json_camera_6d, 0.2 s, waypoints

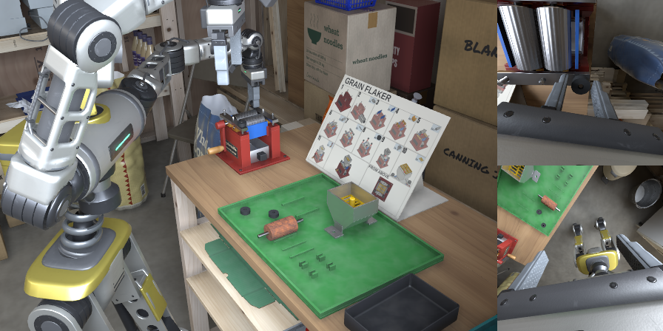R -35 -186 1000, 5 88 48, -18 48 -86, 110. L 18 -216 1770, 5 88 48, -31 -44 84, 38. Base. Camera 817, -5 -88 -48
{"right": {"position": [-0.035, -0.186, 1.000], "rotation": [0.982, 0.044, -0.182, -0.181, 0.477, -0.860], "gripper": 0.110}, "left": {"position": [0.018, -0.216, 1.770], "rotation": [-0.950, 0.186, -0.249, -0.307, -0.443, 0.842], "gripper": 0.038}, "base": [0.000, 0.000, 0.000]}

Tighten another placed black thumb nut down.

{"right": {"position": [-0.035, -0.186, 1.000], "rotation": [0.982, 0.044, -0.181, -0.180, 0.477, -0.860], "gripper": 0.110}, "left": {"position": [0.018, -0.216, 1.770], "rotation": [-0.951, 0.186, -0.249, -0.307, -0.443, 0.842], "gripper": 0.000}, "base": [0.000, 0.000, 0.000]}
